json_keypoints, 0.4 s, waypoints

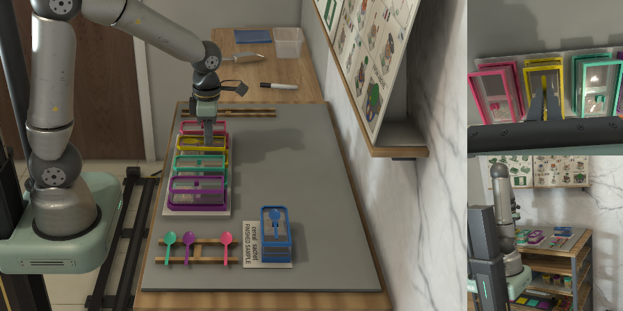R 382 163 88, 0 1 -100, 0 -100 -1, 5. Base. Camera 456 -1049 799, -1 85 -53, 100 1 0
{"arm": {"points": [381.5, 162.6, 207.8, 381.8, 175.6, 87.8, 381.7, 150.9, 87.7]}, "base": [0.0, 0.0, 0.000]}

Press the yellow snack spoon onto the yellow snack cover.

{"arm": {"points": [382.0, 162.6, 205.4, 382.0, 173.2, 85.4, 382.0, 153.2, 85.3]}}
